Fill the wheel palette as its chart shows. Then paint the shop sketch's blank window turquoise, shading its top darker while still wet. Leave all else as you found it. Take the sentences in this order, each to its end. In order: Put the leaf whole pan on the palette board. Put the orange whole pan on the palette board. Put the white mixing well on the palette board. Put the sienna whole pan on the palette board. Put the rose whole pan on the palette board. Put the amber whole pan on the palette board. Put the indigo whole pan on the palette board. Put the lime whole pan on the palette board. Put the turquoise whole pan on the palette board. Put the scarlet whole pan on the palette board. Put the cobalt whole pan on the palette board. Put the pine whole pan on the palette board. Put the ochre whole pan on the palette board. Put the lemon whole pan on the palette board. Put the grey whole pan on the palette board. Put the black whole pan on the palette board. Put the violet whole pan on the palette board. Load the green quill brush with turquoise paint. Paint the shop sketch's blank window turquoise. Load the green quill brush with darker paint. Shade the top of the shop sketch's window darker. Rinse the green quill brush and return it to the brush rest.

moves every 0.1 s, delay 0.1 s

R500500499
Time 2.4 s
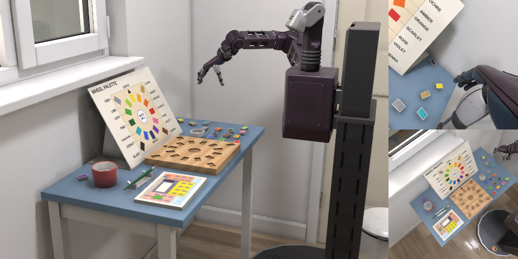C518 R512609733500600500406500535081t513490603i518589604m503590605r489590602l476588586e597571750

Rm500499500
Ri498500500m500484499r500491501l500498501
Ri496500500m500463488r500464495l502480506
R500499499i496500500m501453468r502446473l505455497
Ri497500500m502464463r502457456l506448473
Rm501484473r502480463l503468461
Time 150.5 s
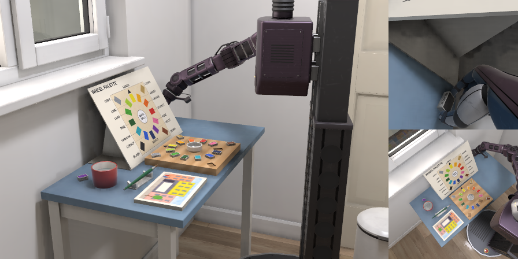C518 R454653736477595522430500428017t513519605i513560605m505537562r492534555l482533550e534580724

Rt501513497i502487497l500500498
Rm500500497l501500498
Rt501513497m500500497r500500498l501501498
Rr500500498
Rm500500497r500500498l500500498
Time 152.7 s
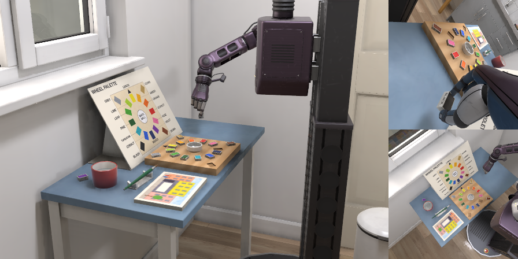C518 R503635706486598510493509401016t513520604i513558605m506538553r491536547l482535543e566560736

R516498431500486499500
R512499430499487500500
R508501430498488501500e465521494
R506503429498489502500
R503504430497490503500
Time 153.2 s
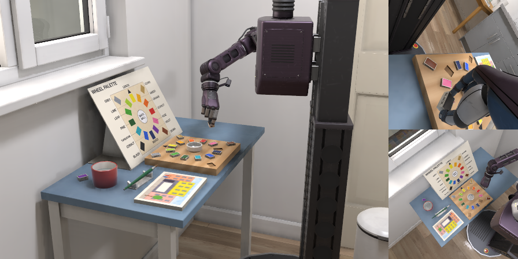C518 R511634676485599507515510402016t513520604i513558605m506538553r491536547l482535543e556567734

R501506430497491503500
R499508431496493503500
R498510432496494504500
R497512435495494505500
R496514441495494505500
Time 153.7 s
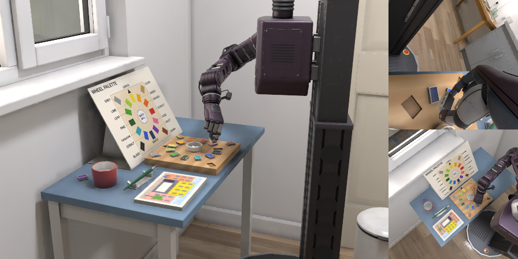C518 R512638638479598499531506405016t513520604i513558605m506538553r491536547l482535543e533585722

R497515452494495505500
R497514463494496506500
R498512475495497505500
R499510485497497504500
hold
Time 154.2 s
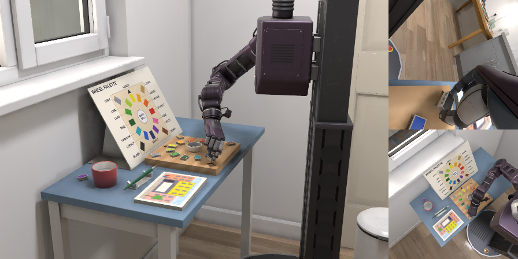C518 R510644617472595489538501407016t513520604i513558605m506538553r491536547l482535543e524599706

R500502497
R500500499
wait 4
R500501500
hold
hold
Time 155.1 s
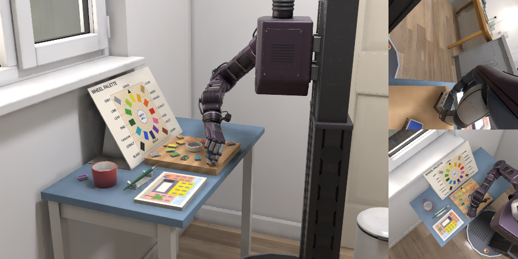C518 R510646614470594487540500408016t513520604i513558605m506538553r491536547l482535543e524600705

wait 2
R500501498
R500502497
R500504498
R500506499
R500505500
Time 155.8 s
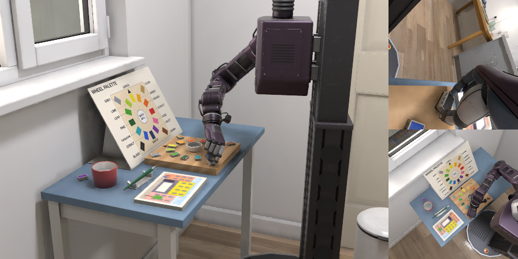C518 R510647614470595487540500408016t513520604i513558605m506538553r491536547l482535543e524600704

R500503499
R500500499
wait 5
Rt501510498i501489498r500501500
Rt500504499i500495499
Rt500499500i500501500r500499500
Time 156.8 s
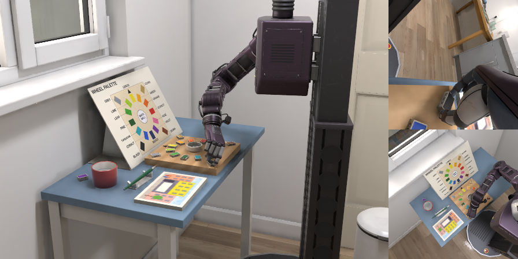C518 R510648614470594487540500408016t513520604i513558605m506538553r491536547l482535543e524601704

Rt500497500i500503500r500499500
Rt500496500i500505500
Rt500494500i500507500m500499503r500500502l500499501
Rm500500505r500499503l500498505
Rt500497500i500503500m500500505r500499506
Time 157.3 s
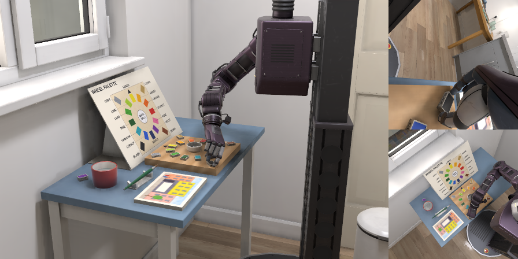C518 R510648614470594487540500408023t513515605i513563605m506538553r491535547l482535543e524601704

Rm500500505l500500502
Rm500499504r500500502l501500501
R500499499m500499504r500500502l501500501
R500494499l501499502
R500487499r500500502
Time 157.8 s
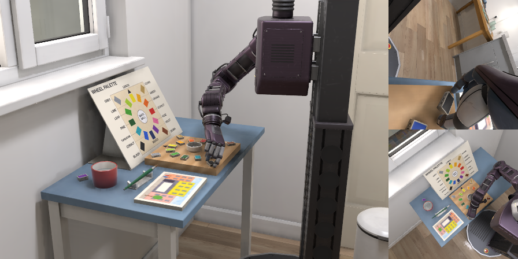C518 R510648614470595487540500408027t513512605i513566605m506537561r492534553l482533548e524601704

R500483500l500500501
R500482500r500500501l500500501
R500487499
hold
hold
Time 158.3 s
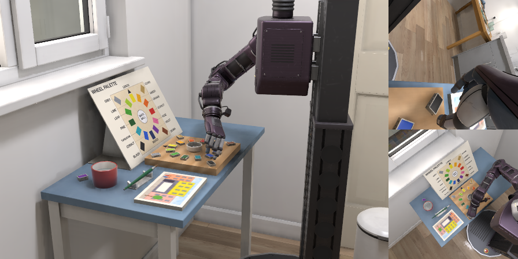C518 R510641614470594487540500408027t513512605i513566605m506536562r492534555l482532550e522598705

hold
B501502501
B503511504
B507526508
B510540511
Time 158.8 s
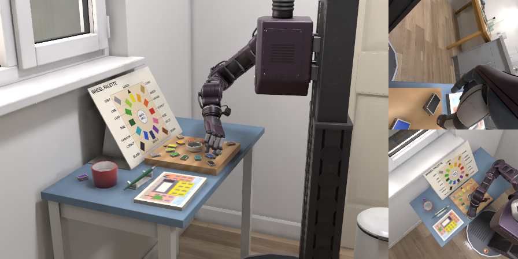C518 R510640612470594486540500408027t513512605i513566605m506536562r492534555l482532550e521598703

B513549514
B514553516
B514554517
B512547515
B510538512
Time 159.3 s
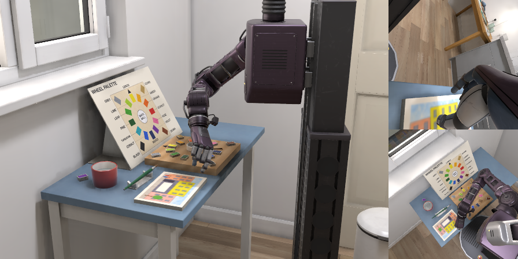C518 R500640586471595486545500411027t513512605i513566605m506536562r492534555l482532550e506598675

B507526508
B503512504
hold
hold
hold
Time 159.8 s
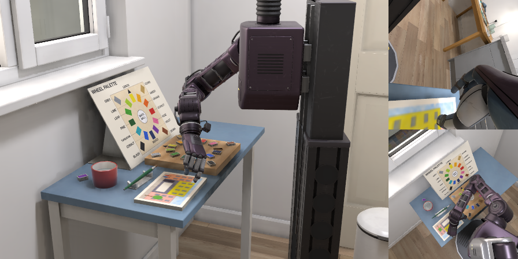C518 R495640569471595485548500412027t513512605i513566605m506536562r492534555l482532550e499598662

hold
R500500498
hold
hold
R500493499500501500500t500502500i500498500
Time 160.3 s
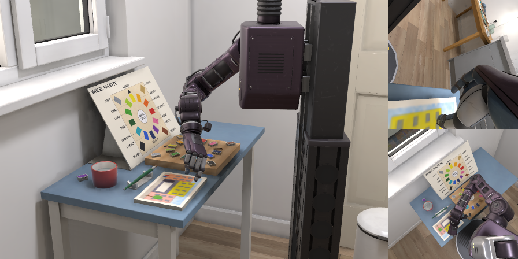C518 R495640570471594484548500412027t513512605i513566605m506536562r492534555l482532550e499598662

R498484497500505500500t500507499i500493499m500500499r500500499l500501499
R494473493501515499500t500502500i500498500m499500500r500500501l500501500
R488465489501526497500t500506499i500494499m500500499r500500499
R478458481501532496500t500501500i500499500m500500501r500500501l500500501e475497471
R467456474501534496500t500506499i500494499m500500499r500500499l500500499e456478462
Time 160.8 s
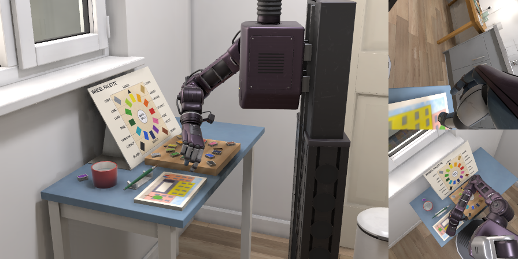C518 R493631569471595491530500405021t513516604i513562605m505536562r492534555l482533550e497599659

R458461468501534496500t500499501i500502501m500500501r500500501l500499500e448461458
R453467465500535496500e450449456
R449473464499535497500e458446457
R446478466499534497500e467445458
R443483470498534497500e476445461
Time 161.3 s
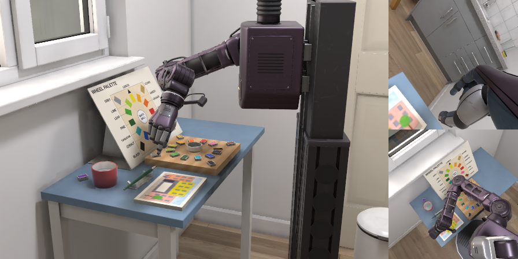C518 R472613554477597507472501404020t513517605i513562606m505536563r492534556l482532550e475580638

R440487475498534497500e483445462
R438492484497534498500e490451467
R435497496497534498500e495460473
R438502513496534499500e498478485
R442508529496534499500
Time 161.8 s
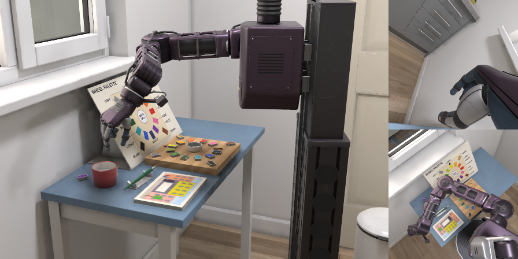C518 R443607543489598515424501435020t513517605i513562606m505536563r492534556l482532550e468556620

R452514543496534499500e500505508
R461518551496534499500e501502515
R468522556496535500500e501505517
R474524557497534500500e501504515
R478528558497534500500e502510516
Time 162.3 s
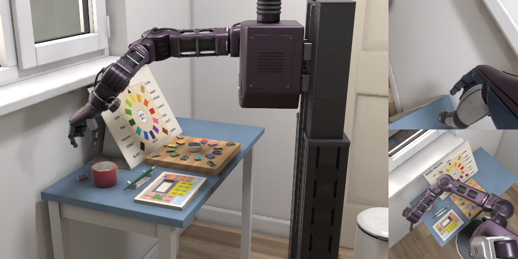C518 R420614563499599511401500488020t513517605i513562606m505536563r492534556l482532550e468555623

R481529556497534501500e503515514
R484536554497534502500e502524508
R487540548497534502500e503527501
R491545538497533502500
R493545528498533502500
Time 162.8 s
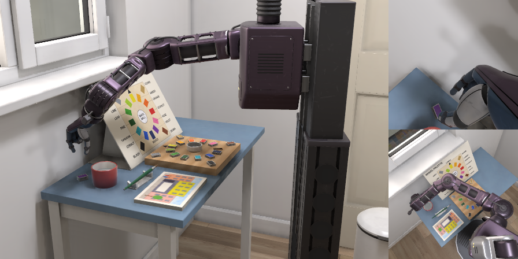C518 R410630590503600504411500546020t513517605i513562606m505536563r492534556l482532550e469564629

R497538516498529503500
R500528506499523502500
R501515500500513502500
hold
hold
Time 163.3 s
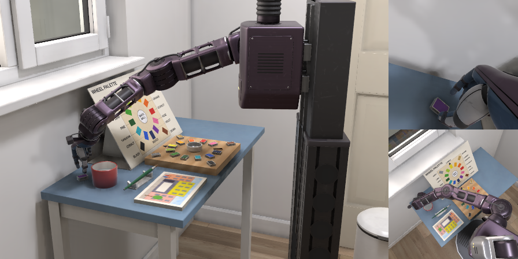C518 R407647598501600500439501579020t513517605i513562606m505536563r492534556l482532550e472577618

hold
hold
hold
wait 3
R501505499
R502511500
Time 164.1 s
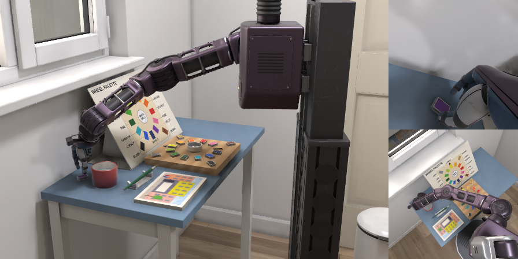C518 R407647598500600500439500579020t513517605i513562606m505536563r492534556l482532550e472577618

R502514500
R502513500500500500500
R501507499
R501503499
hold
